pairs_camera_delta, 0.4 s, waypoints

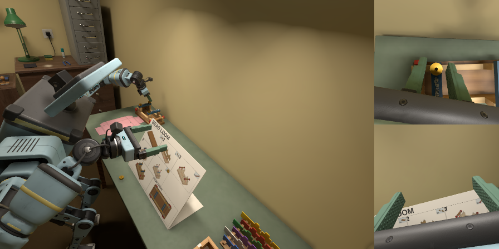R -109 43 619, 82 -17 55, 54 54 -65, 110. L -290 -199 1400, 27 58 76, 46 62 -64, 32. Base. Camera 770, 11 -83 -55

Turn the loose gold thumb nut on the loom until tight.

R: position x=+0 y=+0 z=+0 | L: position x=+0 y=+2 z=+1 rotation rx=-3.2 ry=+17.9 rz=+35.8 | base forward=+0 left=+0 turn_left=+0.0
